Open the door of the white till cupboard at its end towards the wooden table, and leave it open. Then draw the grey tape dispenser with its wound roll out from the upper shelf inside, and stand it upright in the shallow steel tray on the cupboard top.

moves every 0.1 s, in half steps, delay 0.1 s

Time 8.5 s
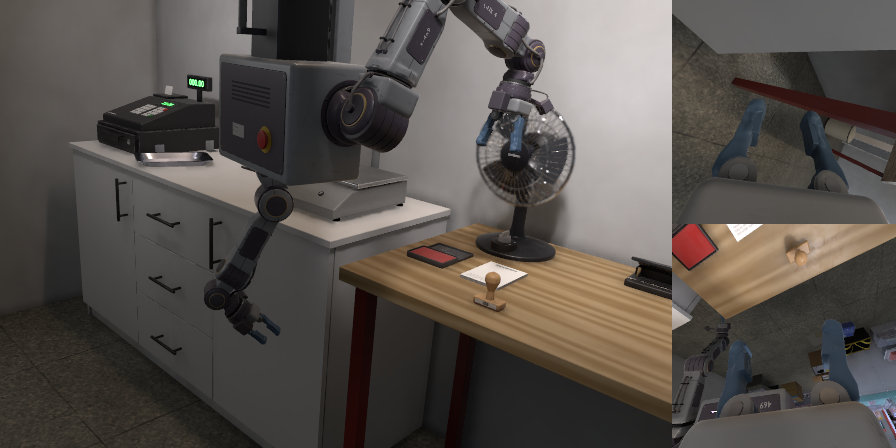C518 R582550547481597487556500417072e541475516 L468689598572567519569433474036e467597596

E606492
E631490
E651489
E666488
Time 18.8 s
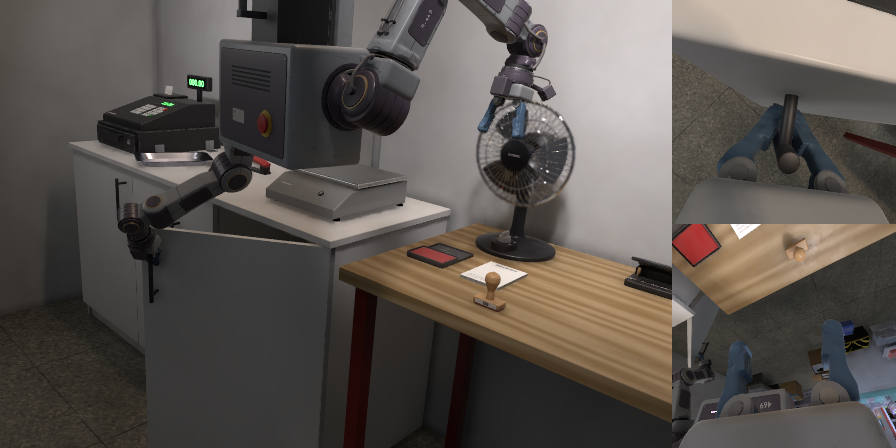C518 R582543547481597487556500417072e541468516 L384654626512582556598500479000e438585616

L498502363500464500500
L505502363500462500500
L510502365498460499500
L517500363498458499500
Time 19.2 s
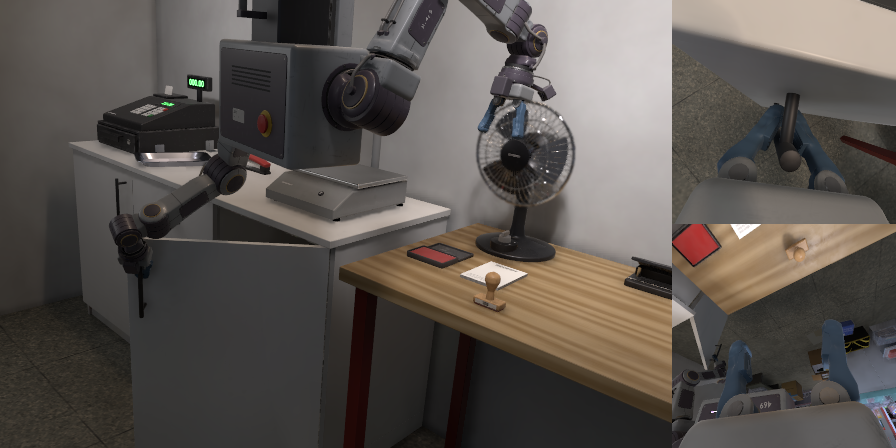C518 R582543547481597487556500417072e541468516 L383654603500582557600500499000e434586611

L523500364498456499500
L530500367500456500500
L536500369500454500500
L541500373498454499500
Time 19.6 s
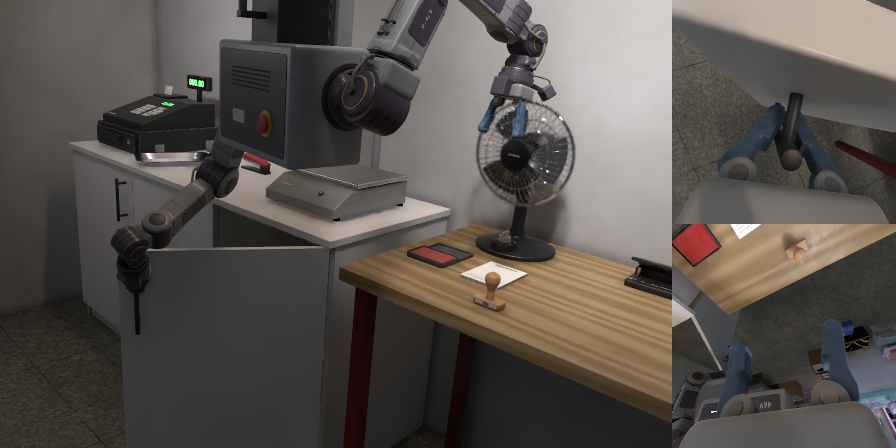C518 R582543547481597487556500417072e541468516 L387654581486582555597500524000e431586604

L544500376498452499500
L549502381499452497500
L552502386500452500500
L557500390500452500500
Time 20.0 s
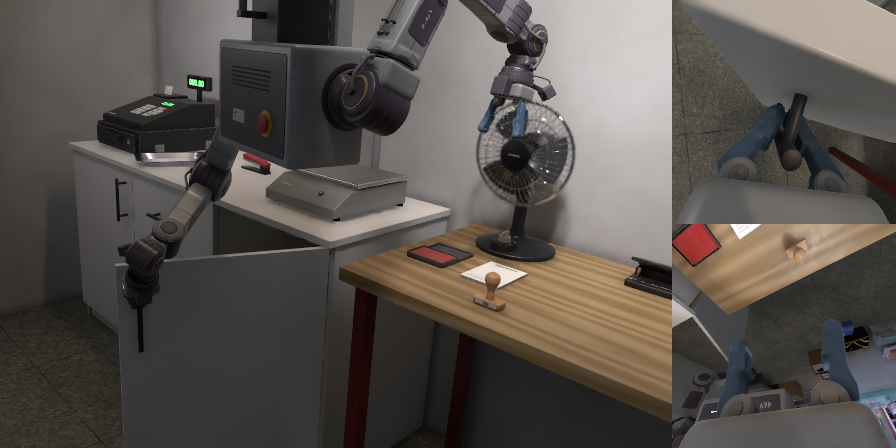C518 R582543547481597487556500417072e541468516 L395654560472582550587500549000e428587595

L559500395500452500500
L562500400498452499500
L562500406499452497500
L562500413499454497500
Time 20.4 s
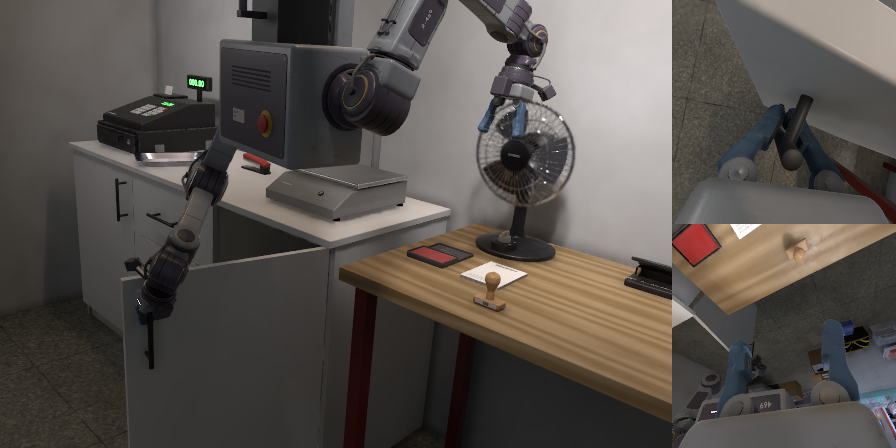C518 R582543547481597487556500417072e541468516 L404655542459582540570500571000e428586585

L562500419501456498500
L558500431500462500500
L551498439500466500500
L545500452498470499500
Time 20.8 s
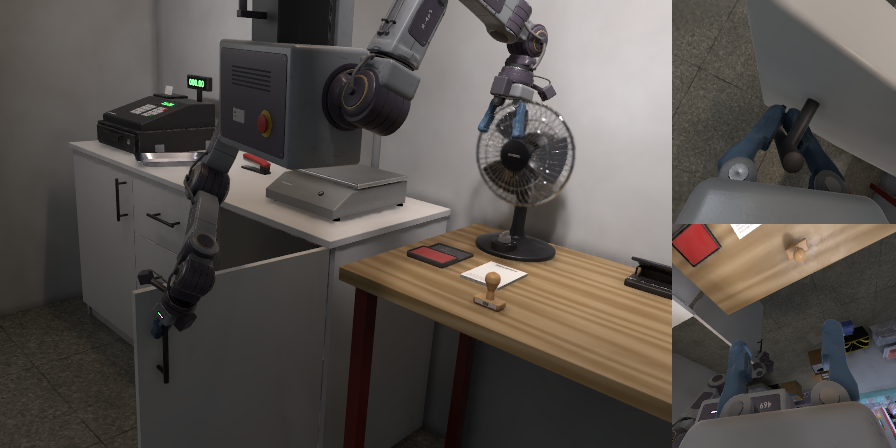C518 R582543547481597487556500417072e541468516 L415655528450582529550500587000e431585576

L538500460498474499500
L525500474
L513500487500492500500
hold
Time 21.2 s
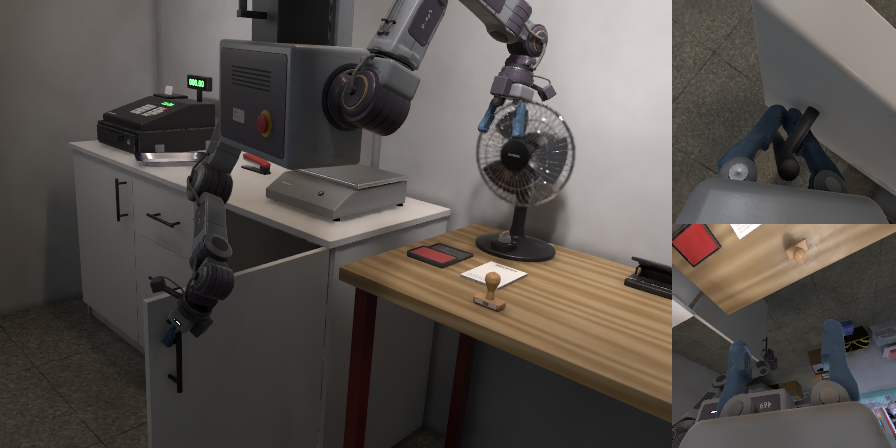C518 R582543547481597487556500417072e541468516 L422654521447582520536500593000e433585571

L500500500
hold
hold
L502500501500500500536
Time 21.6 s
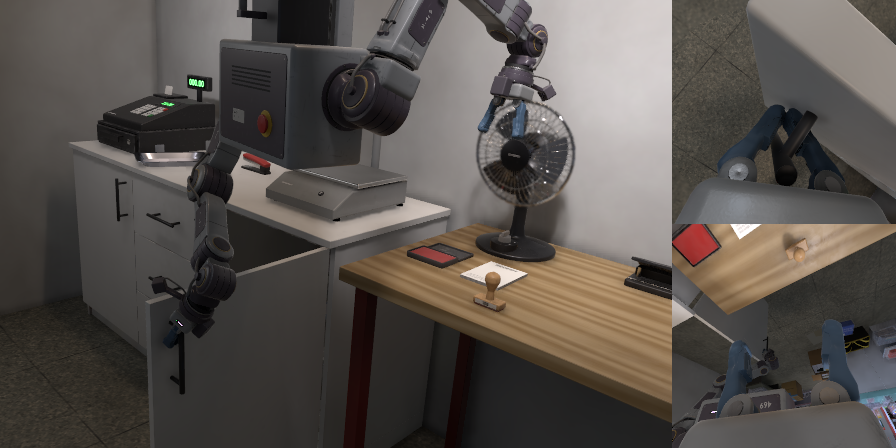C518 R582543547481597487556500417072e541468516 L422654520446582520535500594000e433585571

hold
hold
L500500500
hold
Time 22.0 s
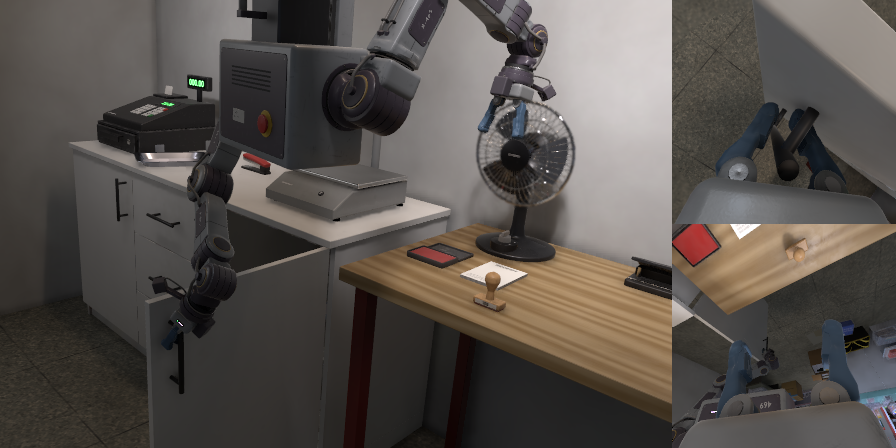C518 R582543547481597487556500417072e541468516 L422654520446582520535500594016e433585571

hold
hold
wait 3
L500498500
hold
